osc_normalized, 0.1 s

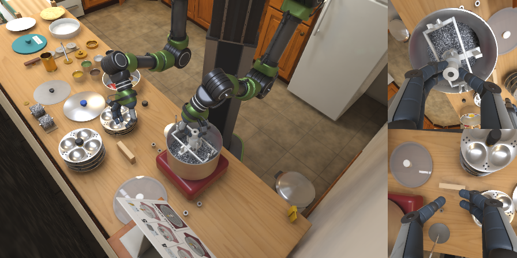R 469 -344 204, 33 -10 -94, -39 -92 -3, 25, tips 0 -22 145, 12 21 147, -12 21 146. L 499 -52 275, -3 3 -100, 49 -87 -4, 15, tips 0 16 144, 12 -16 146, -12 -16 146. Base. Camera 1082 37 1064, -60 -10 -79, -22 97 5

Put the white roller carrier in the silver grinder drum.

[0.000, 0.000, 0.000, 0.000, 0.000, 0.000, 0.60, 0.000, 0.000, 0.000, 0.000, 0.000, 0.000, 0.000, 0.000, 0.000, -0.001, 0.001, -0.049, 0.000, 0.000, 0.000, 0.99, 0.000, 0.000, 0.000, 0.000, 0.000, 0.000, 0.000, 0.000, 0.000, 0.000, 0.000, 0.000]
